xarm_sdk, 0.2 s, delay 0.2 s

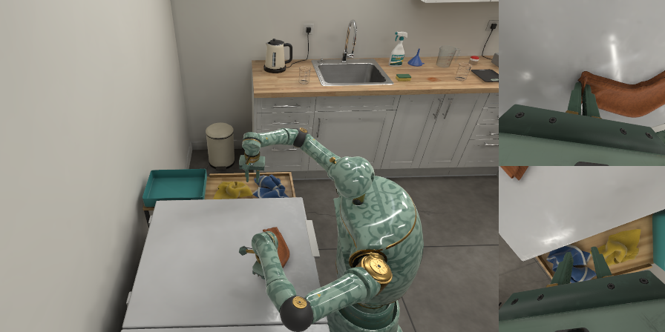R 541 -295 192, 0 0 -100, 100 -5 0, 35. L 461 136 75, -3 -8 -100, -45 -89 9, 5. Base. Camera 446 945 1238, 7 -79 -61, -100 -8 -1
right.set_servo_cartesian([541.5, -295.2, 192.1, -179.7, 0.1, 87.4])
right.set_gripper_position(273)
left.set_servo_cartesian([460.6, 136.1, 75.4, 174.9, -0.5, -26.5])
left.set_gripper_position(37)
base.move(0.0, 0.0, 0.0)

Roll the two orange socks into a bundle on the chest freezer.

right.set_servo_cartesian([541.7, -295.3, 192.3, -179.7, 0.1, 87.4])
left.set_servo_cartesian([456.7, 129.9, 99.7, 174.9, -0.4, -26.5])
left.set_gripper_position(28)
base.move(0.1, 0.2, 0.0)
